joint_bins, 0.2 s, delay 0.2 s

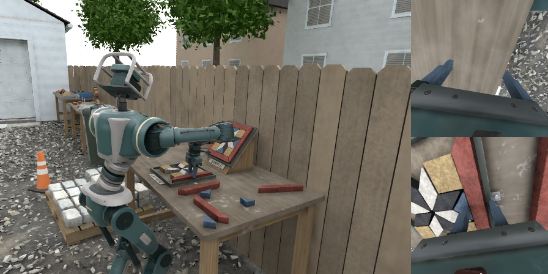R joints 99 44 -115 120 -94 62 91, 382 -132 52, 4 14 -99, -26 -95 -15, 43. L joints 105 74 -111 120 -89 82 -63, 377 323 102, 0 -1 -100, -95 30 0, 110. Torso joints 375. Base. Camera -683 -1189 623, 72 65 -23, 68 -74 3

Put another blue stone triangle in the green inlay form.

141 161 117 145 129 139 106 134 128 128 128 128 128 128 128 255 128 128 128 128
